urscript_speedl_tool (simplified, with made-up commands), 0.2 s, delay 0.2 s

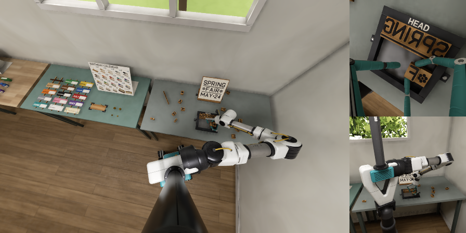R 337 1112 353, -27 96 8, 93 28 -25, 44, tips 0 -27 171, 26 13 172, -26 13 172. Base. Camera 1122, -1 93 36, 100 1 0

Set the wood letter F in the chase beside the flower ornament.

speedl(in_tool([0.007, -0.041, -0.074, 0.00, -0.04, -0.14]), a=5)
rq_move(171)
set_thumb([0.000, -0.009, 0.025])
set_index([0.009, 0.010, 0.027])
set_middle([-0.011, 0.005, 0.026])
set_base([0.000, 0.000, 0.00])
